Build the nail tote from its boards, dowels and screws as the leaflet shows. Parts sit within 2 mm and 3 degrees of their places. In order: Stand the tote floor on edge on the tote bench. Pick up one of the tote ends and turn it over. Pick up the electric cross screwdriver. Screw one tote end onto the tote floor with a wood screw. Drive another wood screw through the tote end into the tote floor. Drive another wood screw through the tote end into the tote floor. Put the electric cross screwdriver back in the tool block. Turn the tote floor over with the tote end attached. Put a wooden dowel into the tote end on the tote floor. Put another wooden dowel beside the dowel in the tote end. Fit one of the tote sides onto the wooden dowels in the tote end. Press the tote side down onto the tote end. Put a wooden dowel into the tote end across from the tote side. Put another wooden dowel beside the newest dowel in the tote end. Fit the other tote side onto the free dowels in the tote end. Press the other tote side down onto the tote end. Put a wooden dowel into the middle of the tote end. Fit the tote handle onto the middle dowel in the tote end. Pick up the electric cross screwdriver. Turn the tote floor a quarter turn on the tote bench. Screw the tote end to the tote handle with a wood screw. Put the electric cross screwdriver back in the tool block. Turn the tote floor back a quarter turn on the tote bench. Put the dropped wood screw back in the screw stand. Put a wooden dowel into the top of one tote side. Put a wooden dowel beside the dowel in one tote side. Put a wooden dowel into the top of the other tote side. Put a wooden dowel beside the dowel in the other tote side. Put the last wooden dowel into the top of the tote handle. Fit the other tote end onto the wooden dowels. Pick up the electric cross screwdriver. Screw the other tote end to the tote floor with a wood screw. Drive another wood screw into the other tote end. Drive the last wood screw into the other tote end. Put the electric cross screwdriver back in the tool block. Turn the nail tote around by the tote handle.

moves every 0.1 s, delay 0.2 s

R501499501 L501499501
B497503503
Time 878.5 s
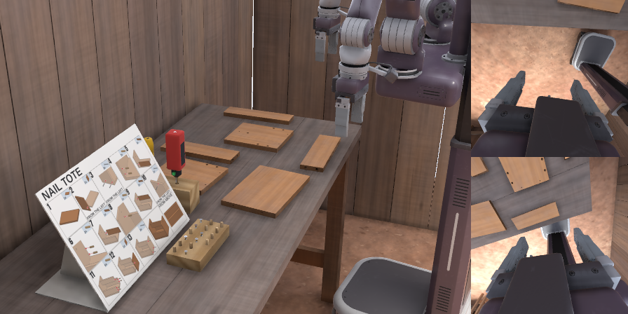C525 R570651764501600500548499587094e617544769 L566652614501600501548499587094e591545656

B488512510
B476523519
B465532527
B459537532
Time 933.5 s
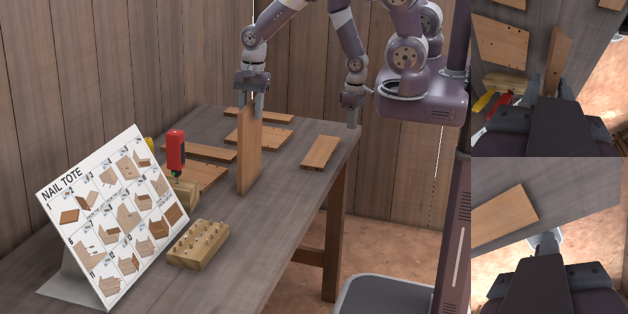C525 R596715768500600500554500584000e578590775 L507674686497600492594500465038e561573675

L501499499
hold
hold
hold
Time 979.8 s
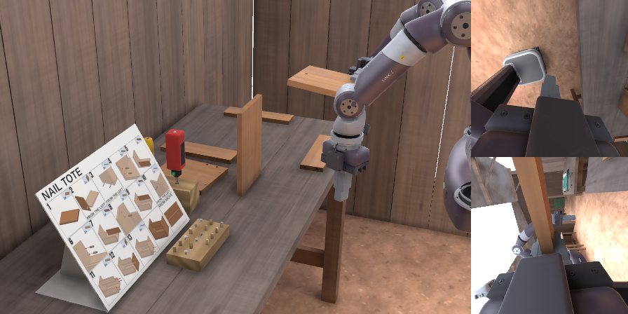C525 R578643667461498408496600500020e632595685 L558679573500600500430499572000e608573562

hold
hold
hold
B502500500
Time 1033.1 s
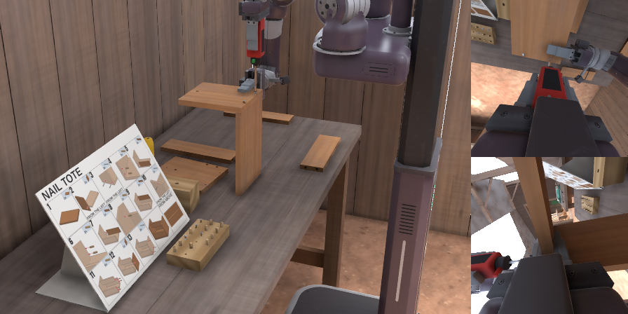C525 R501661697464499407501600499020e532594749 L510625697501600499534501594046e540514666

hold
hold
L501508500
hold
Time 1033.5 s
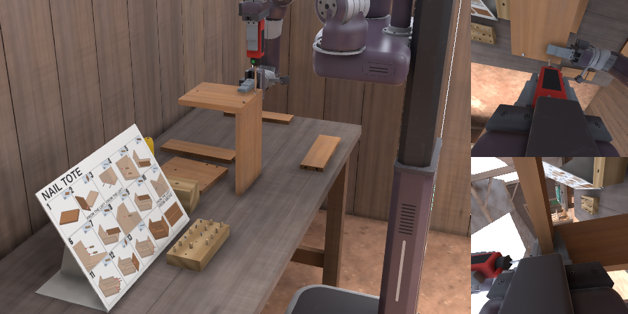C525 R501661697464500407500600499020e532593749 L510626697501600499534501594046e540514666

L501509500
hold
hold
hold
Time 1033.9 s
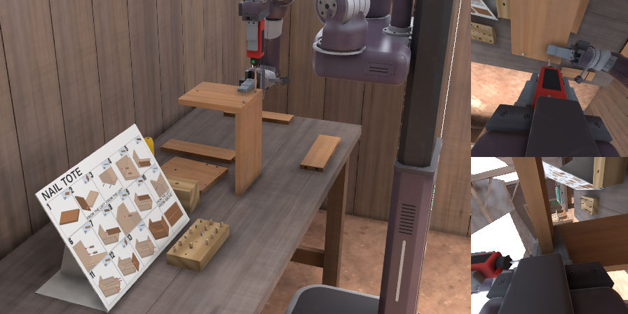C525 R501661697463500407500600499020e533593749 L510626697501600499533501594046e539514666

hold
hold
hold
hold
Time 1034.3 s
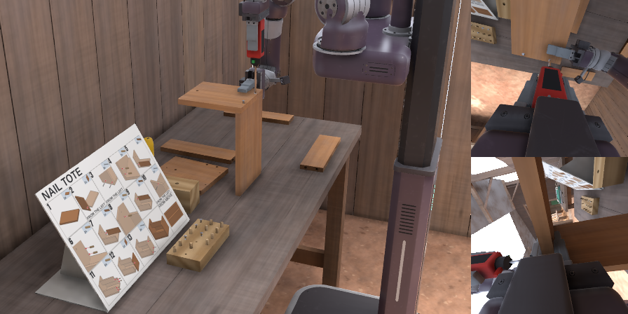C525 R501661697463500407500600499020e533593749 L510626697501600499533501594046e539514666

hold
L501508499
hold
L501509499
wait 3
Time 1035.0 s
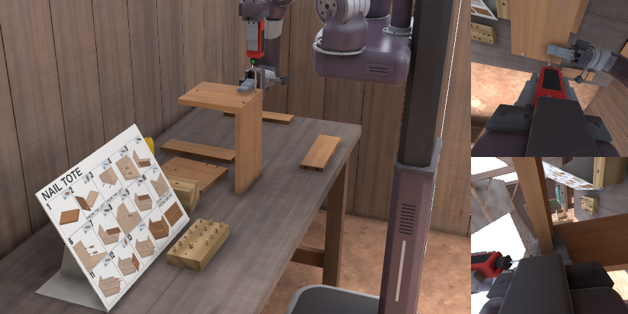C525 R501661697463500407500600499020e533593749 L510626697501600499533501594046e539514666

L501505500
L501501500
L500490498
L499479494
L496478484
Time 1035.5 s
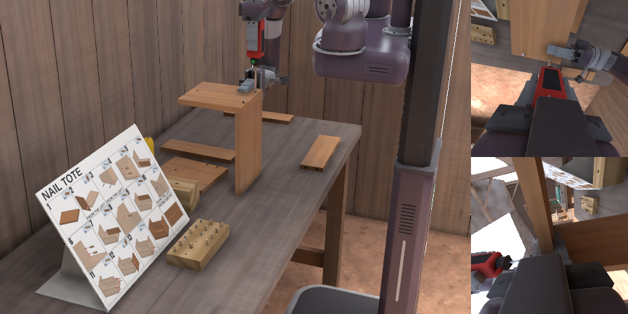C525 R501661697463500407500600499020e533593749 L510625697501600499535500594046e540513665

L492485473
L488492465500500501500
L487496464
L488499467
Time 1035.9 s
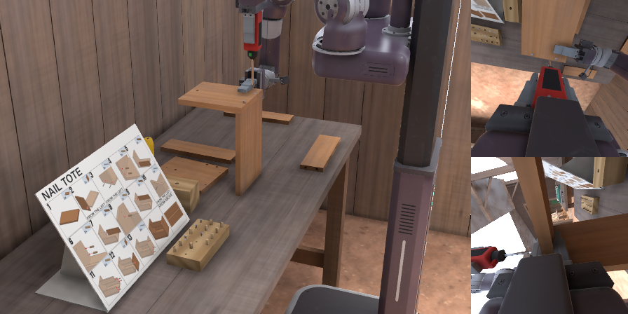C525 R501661697464500407500600499020e533593749 L507618688501600500536499593046e544510657

L491502473499500501500
L495505483
L499506493
hold
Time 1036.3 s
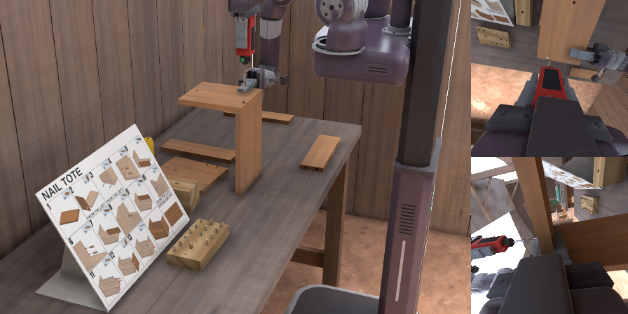C525 R501661697464500407500600499020e533593749 L503619677500600500536500593046e543510653

hold
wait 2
L501499499
hold
L501501500
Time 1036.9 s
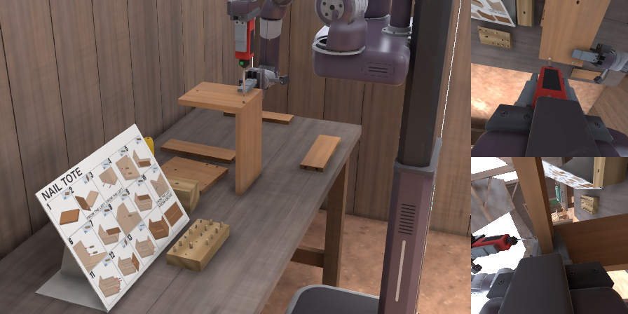C525 R501661697464500407500600499020e532593749 L503620676500600500536500593046e542510653

L502504500
L502505500
L502505500
L501505500
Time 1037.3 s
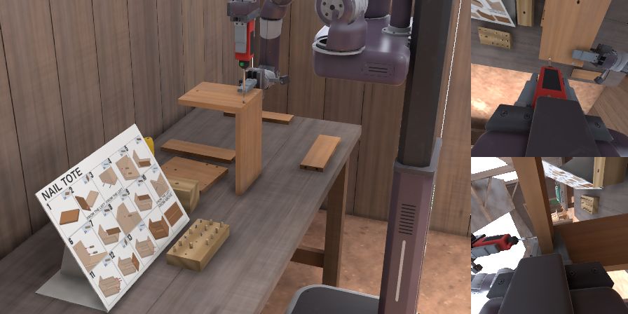C525 R501661697464500407500600499020e532593749 L503622676500600500536500593046e541510654

L501504499
hold
hold
L501501500
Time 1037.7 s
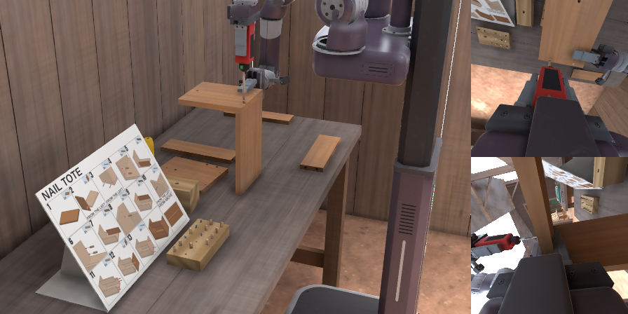C525 R501661697464500407500600499020e532593749 L503624676499600500536500593046e540511655

hold
hold
L502504499
L502506499
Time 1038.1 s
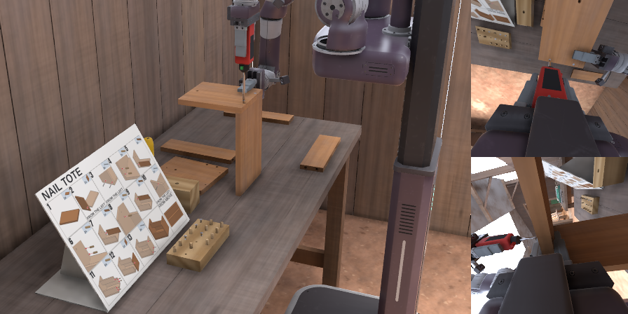C525 R501661697464500407500600499020e532593749 L503624676499600500535500594046e540511655

L502507499
L501508499
hold
L501509499
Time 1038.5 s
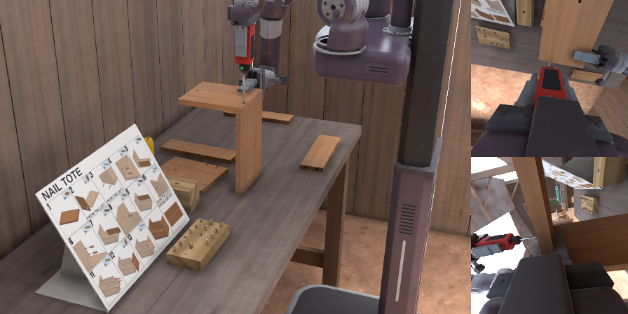C525 R501661697464500407500600499020e532593749 L503624676499600500535500594046e540511655

hold
L501508499
hold
L501508499
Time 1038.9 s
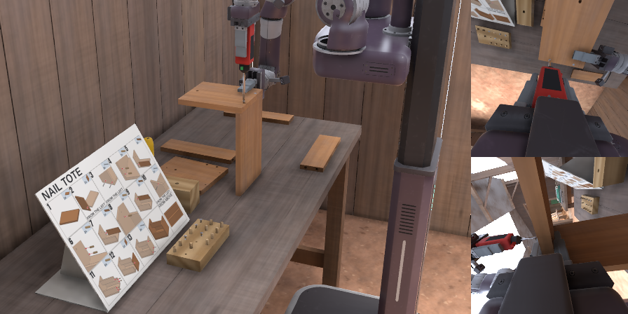C525 R501661697464500407500600499020e532593749 L503624676499600500535500594046e540511655

hold
L501508499
hold
L501508499
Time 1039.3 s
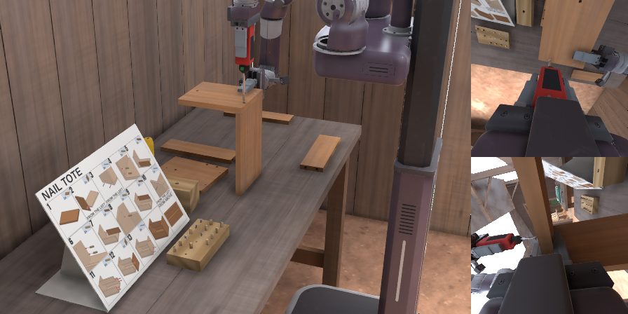C525 R501661697464500407500600499020e532593749 L503624676499600500534500594046e540511655

hold
L501508499
L501509499
hold
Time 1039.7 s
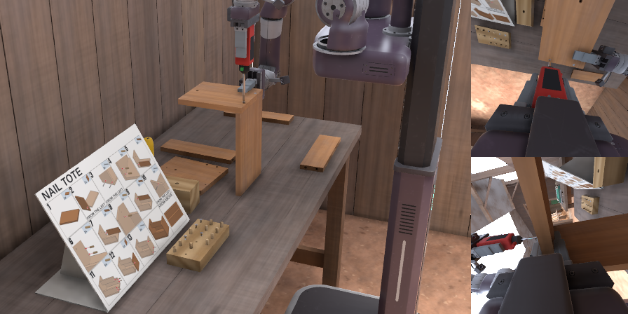C525 R501661697464500407500600499020e532593749 L503625676499600500534500594046e539511655

hold
hold
hold
hold
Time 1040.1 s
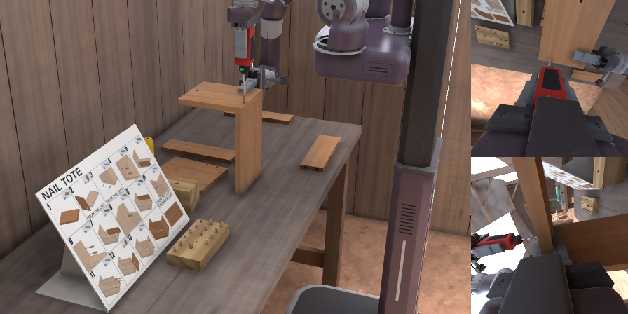C525 R501661697463500407500600499020e533593749 L503625676499600500534500594046e539512655

L501508499
L501509499
hold
hold
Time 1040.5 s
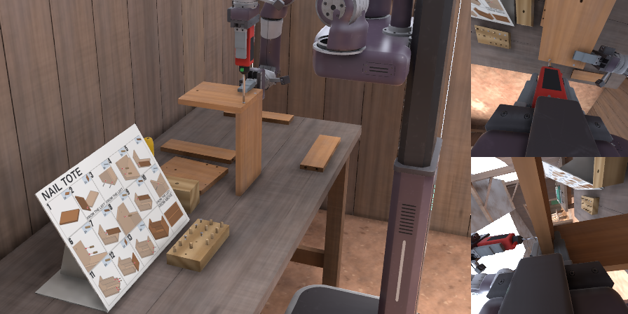C525 R501661697463500407500600499020e533593749 L503625676499600500534500594046e539512655

hold
hold
hold
L501509499
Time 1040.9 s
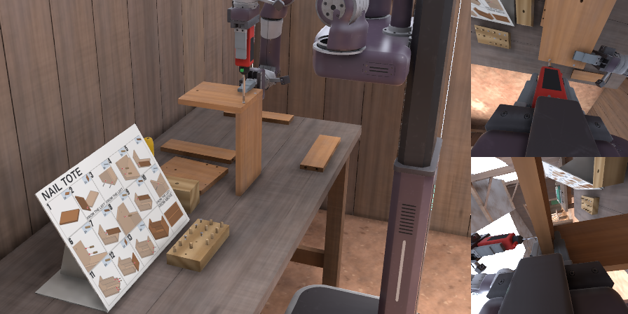C525 R501661697463500407500600499020e533593749 L503625676499600500534500594046e539512655

hold
hold
hold
hold
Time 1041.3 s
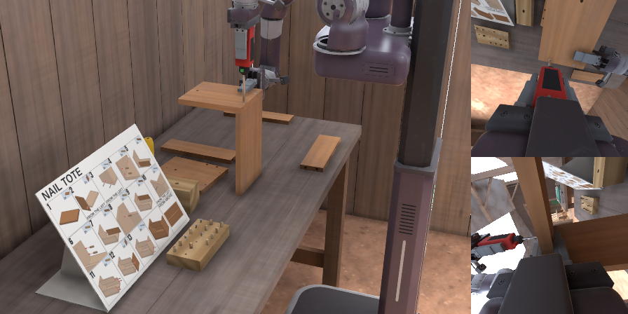C525 R501661697464500407500600499020e533593749 L503626676499600500534500594046e539512655

hold
hold
hold
L501509499
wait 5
L501507499
R501499500499500501500 L501505499
L501503499
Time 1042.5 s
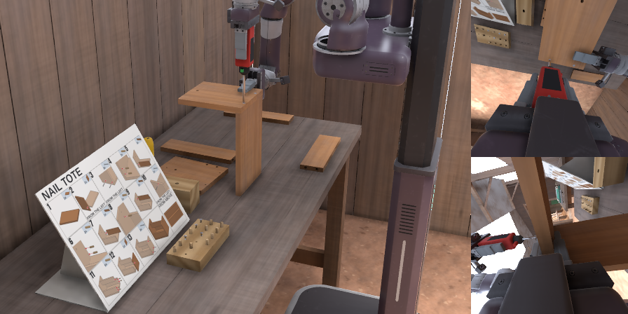C525 R501661697464500407500600499020e533593749 L503626676499600500534500594046e539512655

L501502499
L502501500
R502499500
hold
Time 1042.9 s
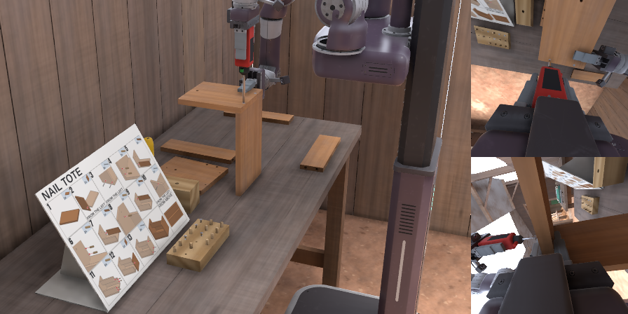C525 R501661697464500407500600499020e533593749 L503626676500600500535500594046e539512655

hold
R501499500500500501500
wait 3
R501499500500500500520
hold
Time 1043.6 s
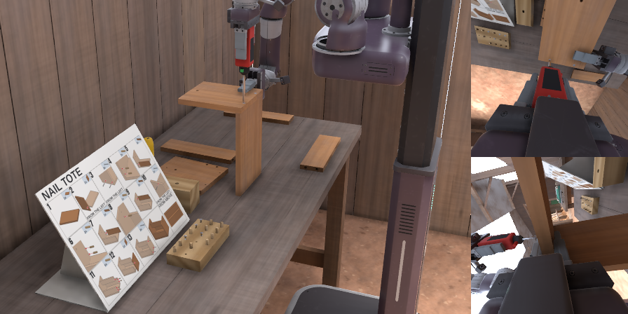C525 R501661697464500407500600500020e533593749 L503626676499600500535500594046e539512655

L502501499
hold
R501500500500500500504
R503500504
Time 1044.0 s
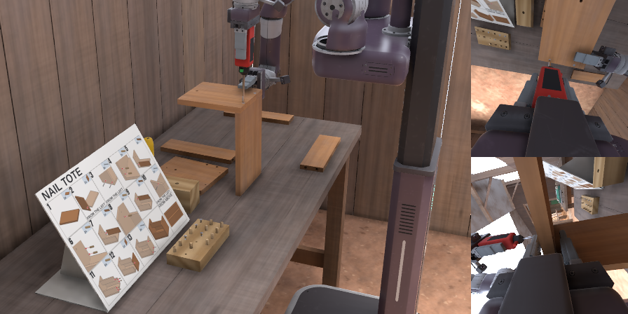C525 R501661697464500407500600499040e533593749 L503626676499600500535500594046e539512655

R506500511
R511500522
R514500533500500501500
R516502534501500504500
